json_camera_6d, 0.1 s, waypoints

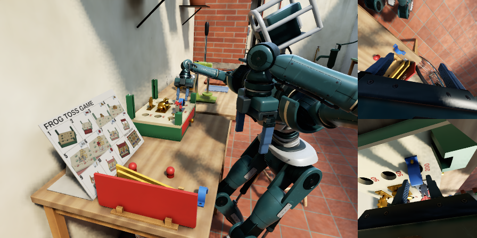R 18 -123 1348, -14 99 -7, 96 12 -25, 42. L 190 48 594, -1 92 40, 24 39 -89, 110. Base. Camera 563, 1 -91 -40
{"right": {"position": [0.018, -0.123, 1.348], "rotation": [0.241, 0.101, 0.965, 0.960, 0.122, -0.253], "gripper": 0.042}, "left": {"position": [0.190, 0.048, 0.594], "rotation": [0.970, -0.084, 0.227, 0.242, 0.390, -0.889], "gripper": 0.110}, "base": [0.000, 0.000, 0.000]}

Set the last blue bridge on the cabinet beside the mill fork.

{"right": {"position": [0.018, -0.137, 1.341], "rotation": [0.244, 0.099, 0.965, 0.960, 0.120, -0.255], "gripper": 0.042}, "left": {"position": [0.190, 0.049, 0.594], "rotation": [0.970, -0.087, 0.226, 0.242, 0.395, -0.886], "gripper": 0.110}, "base": [0.000, 0.000, 0.001]}
